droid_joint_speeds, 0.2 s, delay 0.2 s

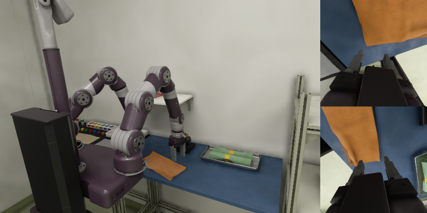R joints 4 32 15 110 0 23 -78, 423 -216 898, 0 0 -100, 96 -28 0, 60. L joints -29 35 9 118 0 19 -5, 364 19 895, 0 0 -100, -57 -82 0, 60. Torso joints 718. Base. Camera -502 -695 1480, 82 51 -27, 51 -86 -6

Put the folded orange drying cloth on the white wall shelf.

[-0.11, 0.10, -0.03, -0.14, 0.00, 0.09, -0.62, 0.36, -0.13, 0.08, 0.00, -0.08, -0.03, 0.02, 0.49, 0.36, 0.000, 0.000, 0.000, 0.00]
